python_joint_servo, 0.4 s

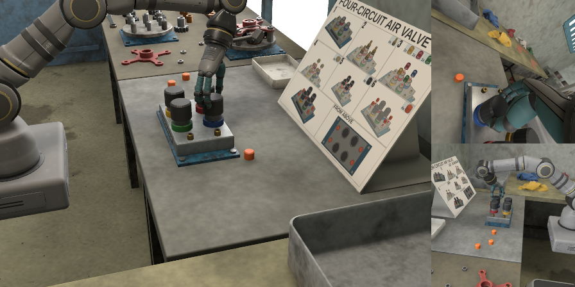R joints -11 46 -11 56 -17 107 136, 511 -36 102, 0 0 -100, -72 -70 0, 40, tips 12 12 104, 20 65 105, 4 64 106. Torso joints 509. Base. Camera 253 -1029 562, 22 84 -49, 96 -27 -2
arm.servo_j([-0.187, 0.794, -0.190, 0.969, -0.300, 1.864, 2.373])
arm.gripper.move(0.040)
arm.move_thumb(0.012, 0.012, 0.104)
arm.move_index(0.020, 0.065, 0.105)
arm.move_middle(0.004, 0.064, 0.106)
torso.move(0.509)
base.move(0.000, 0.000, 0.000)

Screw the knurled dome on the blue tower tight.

arm.servo_j([-0.236, 0.656, -0.169, 1.192, -0.436, 1.658, 2.167])
arm.gripper.move(0.046)
arm.move_thumb(0.012, 0.009, 0.104)
arm.move_index(0.020, 0.068, 0.105)
arm.move_middle(0.004, 0.067, 0.106)
